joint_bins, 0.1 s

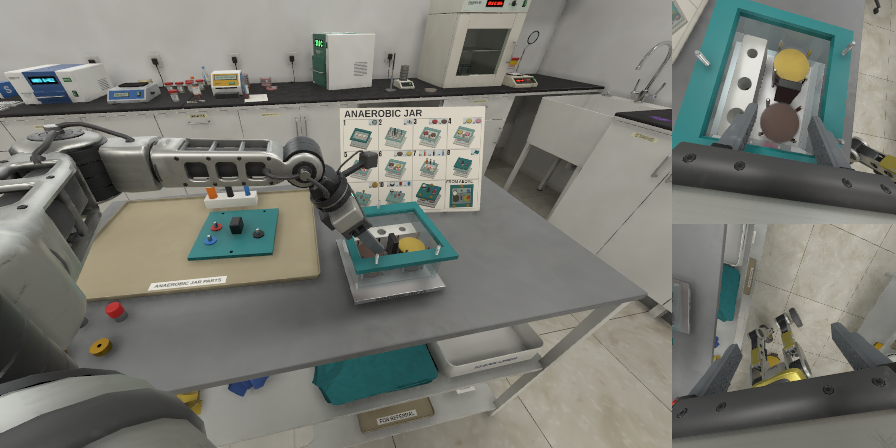R joints 140 57 -101 108 -53 111 -107, 330 -249 360, 0 0 -100, -29 -96 0, 110. L joints 86 63 -91 113 -96 50 3, 483 176 118, 39 -44 -81, -75 -66 0, 63. Torso joints 417. Base. Camera 114 43 452, 68 39 -62, 50 -86 0

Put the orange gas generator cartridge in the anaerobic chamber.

128 128 128 127 128 128 128 255 131 132 130 129 130 132 130 145 127 128 128 128
